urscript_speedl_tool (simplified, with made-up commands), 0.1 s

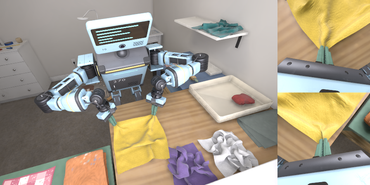R -206 664 540, 25 96 -10, -49 3 -87, 2. L 40 663 604, -16 96 -21, -85 -2 53, 3. Base. Camera 1488, -5 63 78, 100 8 0

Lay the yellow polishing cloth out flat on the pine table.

right: speedl(in_tool([-0.099, -0.085, 0.067, -0.07, -0.18, 0.01]), a=5)
right: rq_move(254)
left: speedl(in_tool([-0.107, 0.096, 0.061, 0.14, -0.16, -0.09]), a=5)
left: rq_move(241)
set_base([0.000, 0.000, 0.00])
